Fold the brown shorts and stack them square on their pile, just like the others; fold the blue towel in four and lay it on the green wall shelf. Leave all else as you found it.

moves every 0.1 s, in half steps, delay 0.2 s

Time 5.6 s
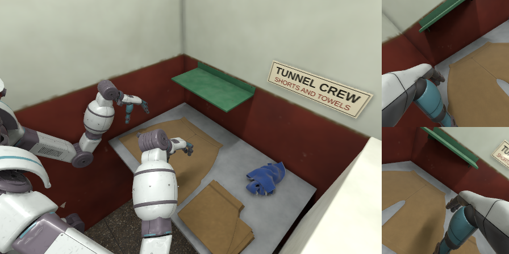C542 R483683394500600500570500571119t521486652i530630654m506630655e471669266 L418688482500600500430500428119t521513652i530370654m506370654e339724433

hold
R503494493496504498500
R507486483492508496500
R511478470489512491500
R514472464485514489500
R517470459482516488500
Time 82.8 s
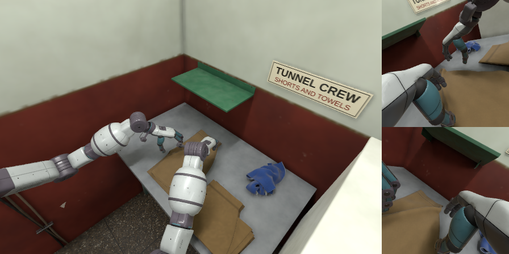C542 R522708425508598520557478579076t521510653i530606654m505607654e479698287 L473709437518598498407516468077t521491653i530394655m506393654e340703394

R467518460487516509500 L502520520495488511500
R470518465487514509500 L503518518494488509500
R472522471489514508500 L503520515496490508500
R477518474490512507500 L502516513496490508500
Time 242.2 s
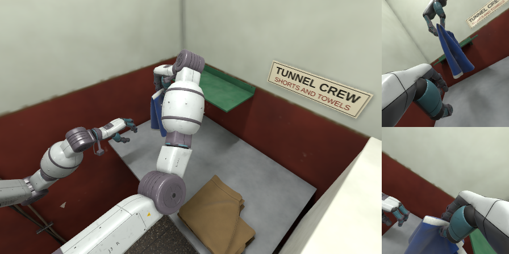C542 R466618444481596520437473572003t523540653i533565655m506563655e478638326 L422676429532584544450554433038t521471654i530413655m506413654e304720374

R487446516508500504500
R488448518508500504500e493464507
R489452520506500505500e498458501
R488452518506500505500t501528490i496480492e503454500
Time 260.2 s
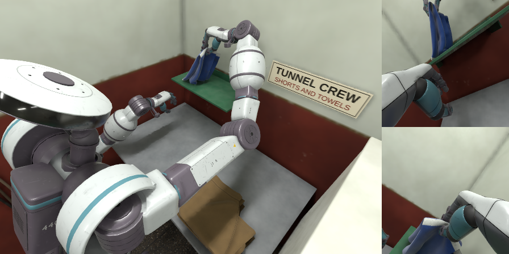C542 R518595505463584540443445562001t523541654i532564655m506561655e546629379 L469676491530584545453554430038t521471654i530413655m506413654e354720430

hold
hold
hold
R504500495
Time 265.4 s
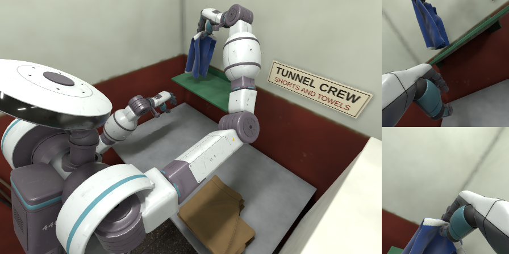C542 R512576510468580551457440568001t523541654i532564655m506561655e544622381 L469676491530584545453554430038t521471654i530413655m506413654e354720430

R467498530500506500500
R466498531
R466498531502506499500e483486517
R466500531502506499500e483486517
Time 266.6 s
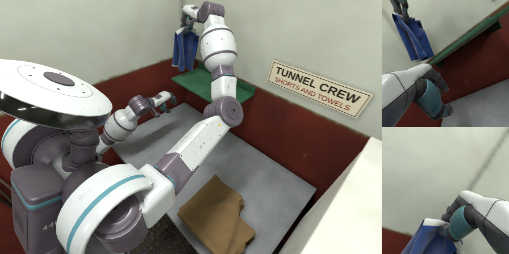C542 R490576530473580553464441572001t522541654i532564655m506561655e530615393 L469676491530584545453554430038t521471654i530413655m506413654e355720430

R469504529502506499500e492470503
R472502527e492464503
R471502525500504500500e488466504
R473502524e486468505
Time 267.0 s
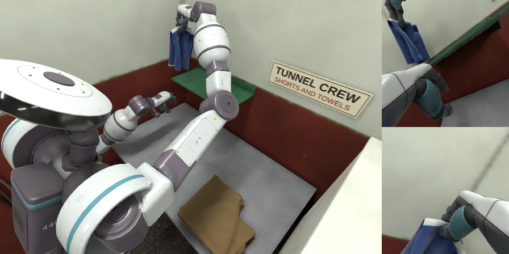C542 R485577536475581553466441573001t522541654i532564655m506561655e526610395 L469676491530584545453554430038t521471654i530413655m506413654e355720430

R473502524500504500500e486466505
R477502523e487470502
R478500521502504499500e485476506
R481502518e485482506
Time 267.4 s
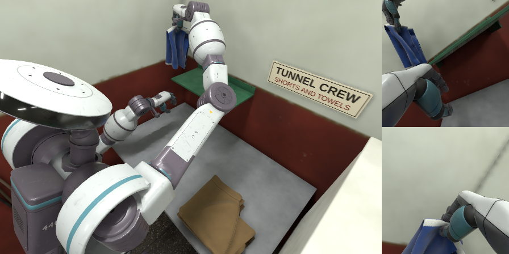C542 R478577542477581554468442574001t522541654i532564655m506561655e523603396 L469676491530584545453554430038t521471654i530413655m506413654e354720430

R482500515501502502500e488482504
R490500510e492490503
R498504504500502500500
hold
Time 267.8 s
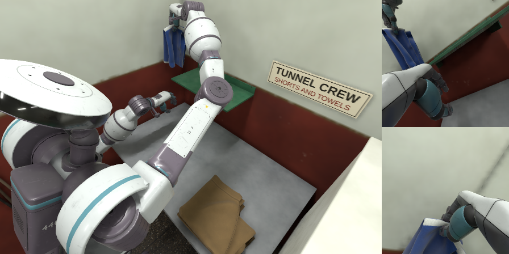C542 R475577545477581554469441574001t522541654i532564655m506561655e520598397 L469676491530584545453554430038t521471654i530413655m506413654e354720430

hold
hold
hold
hold
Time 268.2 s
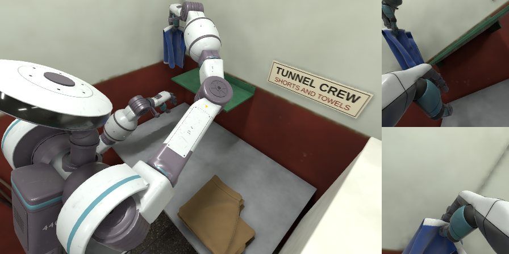C542 R474578546478581555469441575001t522541654i532564655m506561655e520598398 L469676491530584545453554430038t521471654i530413655m506413654e355720430

hold
hold
hold
hold
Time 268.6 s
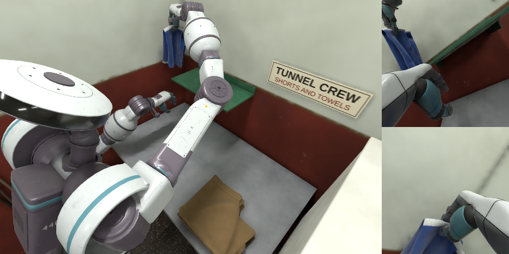C542 R474578546478581555469441575001t522541654i532564655m506561655e520598398 L469676491530584545453554430038t521471654i530413655m506413654e355720430

hold
hold
hold
hold
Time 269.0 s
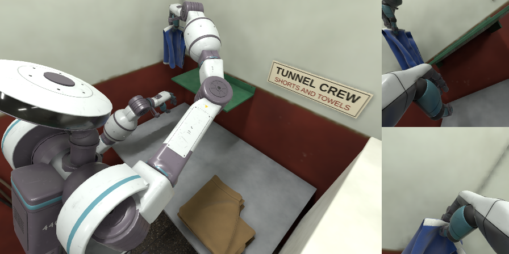C542 R474578546478581555469441575001t522541654i532564655m506561655e520598398 L469676491530584545453554430038t521471654i530413655m506413654e355720430

hold
hold
hold
hold
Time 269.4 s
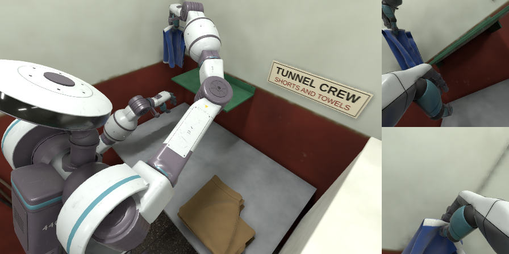C542 R474578546478581555469441575001t522541654i532564655m506561655e520598398 L469676491530584545453554430038t521471654i530413655m506413654e355720430

hold
hold
hold
hold
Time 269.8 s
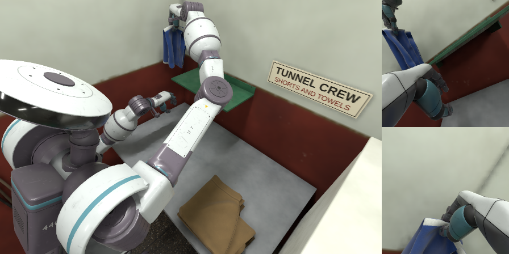C542 R474578546478581555469441575001t522541654i532564655m506561655e520598398 L469676491530584545453554430038t521471654i530413655m506413654e355720430

hold
hold
hold
hold
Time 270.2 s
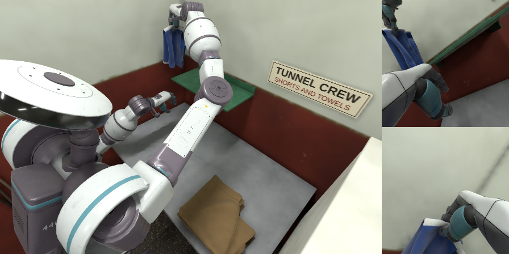C542 R474578546478581555469441575001t522541654i532564655m506561655e520598398 L469676491530584545453554430038t521471654i530413655m506413654e355720430

hold
hold
hold
R500510500497500500500
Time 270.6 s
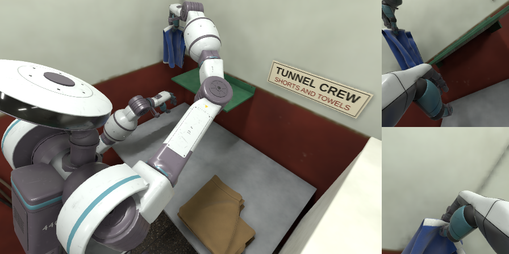C542 R474578546478581555469441575001t522541654i532564655m506561655e520598398 L469676491530584545453554430038t521471654i530413655m506413654e355720430

R500520500496498498500e502494499
R498530501493498497500e502488496
R501534502493498497500e504488492
R500538500493498497500e505488494
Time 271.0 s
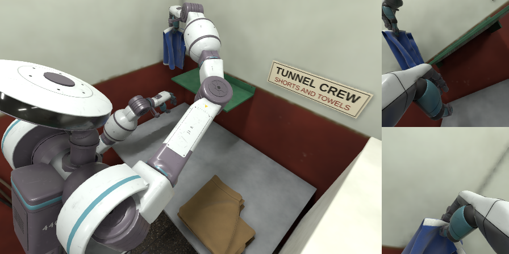C542 R474581546478582553468443576001t522541654i532564655m506561655e520598397 L469676491530584545453554430038t521471654i530413655m506413654e355720430

R500542500492498496500e502484496
R501550502490498497500e500488497
R500544503492498496500e499486496
R501550502490498497500e497492502
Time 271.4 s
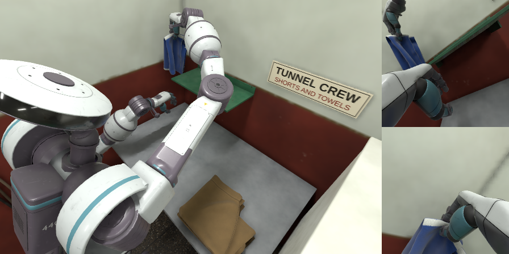C542 R474588546479585549466447578001t522541654i532564655m506561655e521596396 L469676491530584545453554430038t521471654i530413655m506413654e354720430

R501548502490498497500e496492501
R501550502489498495500e493492500
R500548503491498494500t502531489e491500504
R501548502489498495500e490512507
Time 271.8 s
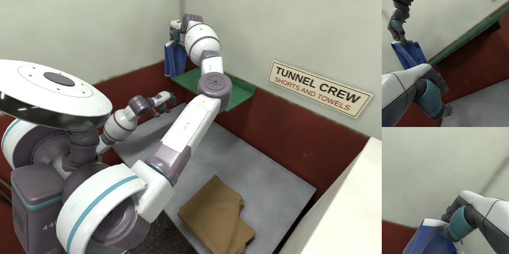C542 R475598546481588543464453580001t522541654i532563655m506561655e520594396 L469676491530584545453554430038t521471654i530413655m506413654e355720430

R500542503490498497500e490510507
R498542501492500496500 Le500500500
R498538501492500496500
R500524500495498496500
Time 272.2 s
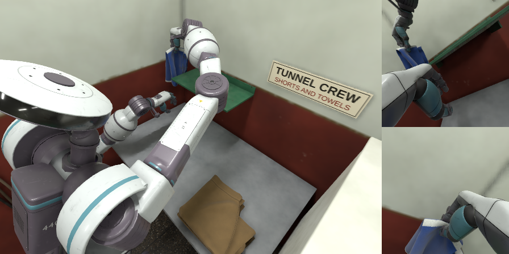C542 R475610546483592536461460583001t522540654i532563655m506561655e519595397 L469676491530584545453554430038t521471654i530413655m506413654e355720430

R502532499494498499500
R506518498497498500500
R513504494500498500500
R516500489502496499500
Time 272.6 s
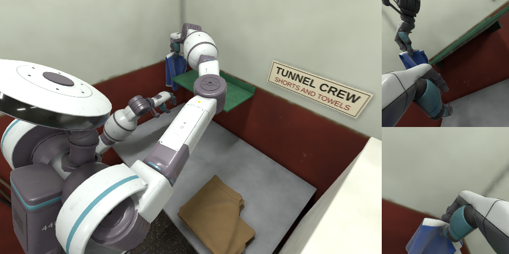C542 R475616546484593533460464584001t522540654i532563655m506561655e517597399 L469676491530584545453554430038t521471654i530413655m506413654e354720430

R517498486503496500500
R517500486501494502500
R520502486501494502500
R523502484501494502500
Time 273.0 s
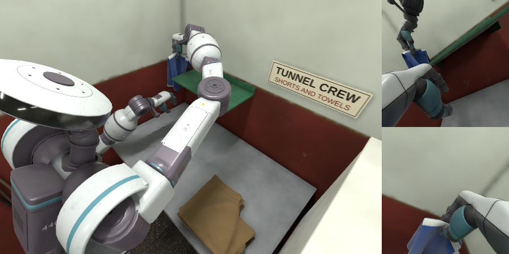C542 R478616544483593533458463583001t522540654i532563655m506561655e521598397 L469676491530584545453554430038t521471654i530413655m506413654e354720430

R522502482501494502500
R525500480501492502500
R525502480502492503500
R525502480502492503500
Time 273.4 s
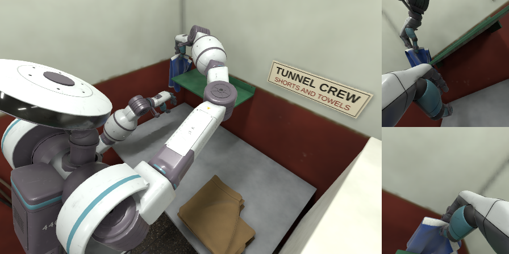C542 R482617541481592534455461580001t523540654i532563655m506561655e526601394 L469676491530584545453554430038t521471654i530413655m506413654e354720430

R527502479501492502500
R527502479501492502500
R526502477501492502500e523512481
R527502476504492502500e526510484
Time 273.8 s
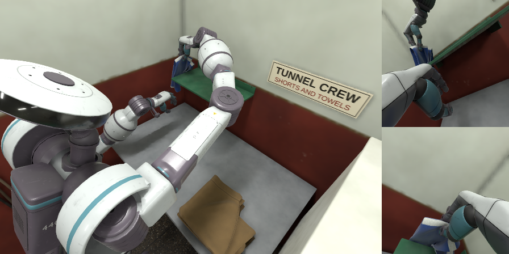C542 R488617536478591534451459577001t523540654i532563655m506561655e531605391 L469676491530584545453554430038t521471654i530413655m506413654e354720430

R526500477504492502500
R527502476501494502500
R526504477501494502500
R524504478501492502500
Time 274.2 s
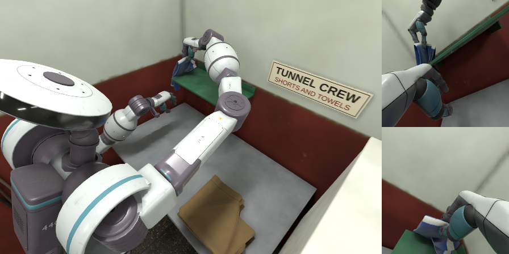C542 R493617532475590535447457573001t523540654i532563655m506561655e536608388 L469676491530584545453554430038t521471654i530413655m506413654e354720430

R522502479501492502500
R522502479501494502500
R522504479501494502500
R521502481501494502500
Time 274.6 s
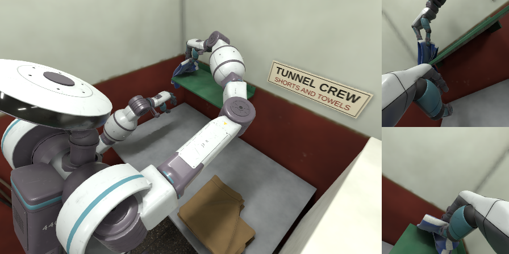C542 R498618527472589535444455570001t523540654i532564655m506560655e540611384 L469676491530584545453554430038t521471654i530413655m506413654e354720430

R517500483501494502500
R514502485501496502500e512504489
R512502486501496502500e510506490
Re505502494
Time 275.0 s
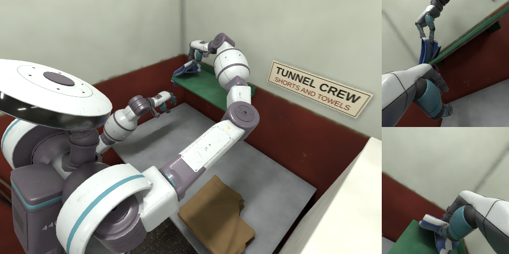C542 R502618523470589535442454567001t523540654i532564655m506560655e543614382 L469676491530584545453554430038t521471654i530413655m506413654e354720430

hold
R500500500
hold
R500500500
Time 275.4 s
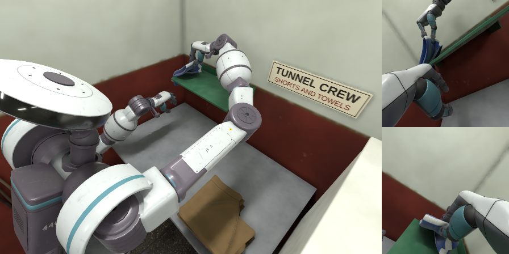C542 R503619522469588535442453566001t523540654i532564655m506560655e545615380 L469676491530584545453554430038t521471654i530413655m506413654e354720430

hold
hold
hold
hold
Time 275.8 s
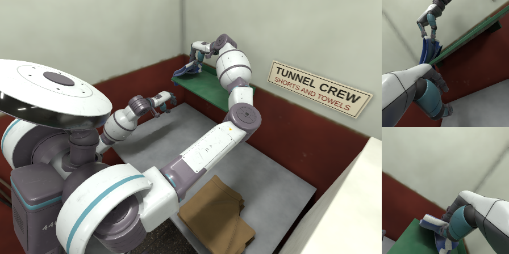C542 R503619522469588535442453566001t523540654i532564655m506560655e545615380 L469676491530584545453554430038t521471654i530413655m506413654e354720430

hold
hold
hold
hold
